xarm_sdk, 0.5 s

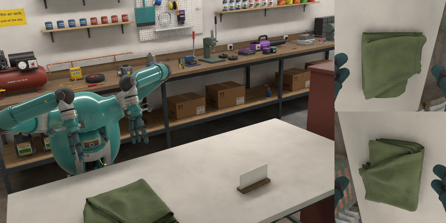R 582 -119 271, 35 0 -94, -94 -1 -35, 118, tips 0 -68 145, 12 67 147, -12 67 147. L 571 133 271, 35 0 -94, 94 1 35, 118, tips 0 68 146, 12 -67 147, -12 -67 147. Base. Camera 1666 -223 781, -86 38 -33, 43 90 -8
right.set_servo_cartesian([582.4, -118.5, 270.6, -159.6, 0.0, -89.6])
right.set_gripper_position(798)
right.move_thumb(0.0, -68.4, 145.4)
right.move_index(11.5, 67.1, 146.5)
right.move_middle(-11.5, 67.1, 146.5)
left.set_servo_cartesian([571.2, 132.6, 270.5, 159.7, 0.3, 90.7])
left.set_gripper_position(795)
left.move_thumb(0.0, 68.1, 145.5)
left.move_index(11.5, -66.8, 146.8)
left.move_middle(-11.5, -66.9, 146.8)
base.move(0.0, 0.0, 0.0)

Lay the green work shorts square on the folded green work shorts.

finish()
